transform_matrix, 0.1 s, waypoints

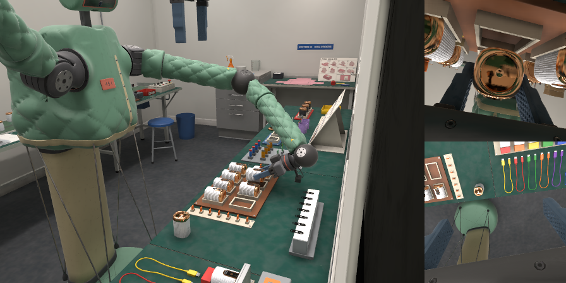R 675 -401 615, 0 0 -100, 0 -100 0, 110. L 729 101 65, -86 7 -50, -9 -100 0, 48. Camera 958 -1064 624, -33 89 -33, 94 34 -3
right matrix: 1.000 0.001 -0.002 0.675 0.001 -1.000 0.002 -0.401 -0.002 -0.002 -1.000 0.615; gripper: 0.110
left matrix: 0.501 -0.085 -0.861 0.729 -0.045 -0.996 0.072 0.101 -0.865 0.002 -0.503 0.065; gripper: 0.048

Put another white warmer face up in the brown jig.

right matrix: 1.000 0.001 -0.001 0.675 0.001 -1.000 0.001 -0.401 -0.001 -0.001 -1.000 0.615
left matrix: 0.502 -0.083 -0.861 0.729 -0.042 -0.997 0.071 0.101 -0.864 0.000 -0.504 0.059; gripper: 0.035
